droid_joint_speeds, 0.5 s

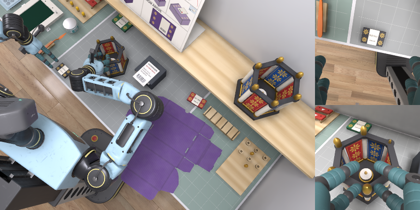R joints 107 9 -103 115 -131 78 11, 465 87 173, 74 20 -64, 26 -97 0, 19, tips 19 -18 131, 19 17 131, -19 17 131, -19 -17 131. L joints 13 92 6 133 -75 102 -45, 326 323 189, 0 0 -100, 0 -100 0, 112, tips 19 66 131, 19 -66 131, -19 -66 131, -19 66 131. Torso joints 632. Base. Camera 173 -390 1154, 24 15 -96, 54 -84 0

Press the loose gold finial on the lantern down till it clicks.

[0.03, 0.01, 0.04, 0.00, 0.05, 0.01, -0.03, 0.81, 0.000, 0.005, -0.001, 0.000, -0.002, 0.000, 0.000, 0.000, 0.000, 0.000, 0.000, 0.000, 0.00, 0.00, 0.00, 0.00, 0.00, 0.00, 0.00, 0.00, 0.000, 0.000, 0.000, 0.000, 0.000, 0.000, 0.000, 0.000, 0.000, 0.000, 0.000, 0.000, 0.000, 0.000, 0.000, 0.000]
